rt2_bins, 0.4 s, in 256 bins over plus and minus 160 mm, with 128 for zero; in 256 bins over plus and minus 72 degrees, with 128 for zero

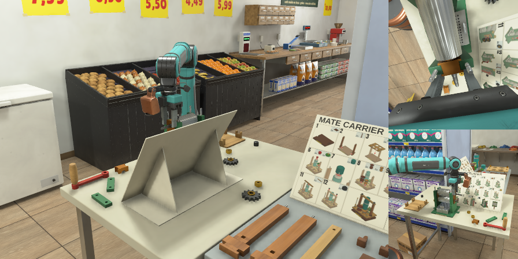R 675 -384 999, 0 0 -100, 94 35 0, 45. Base. Camera 1889 -863 1401, -85 42 -31, 44 90 0

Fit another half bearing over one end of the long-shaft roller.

0 128 128 128 128 128 128 120 128 128 128
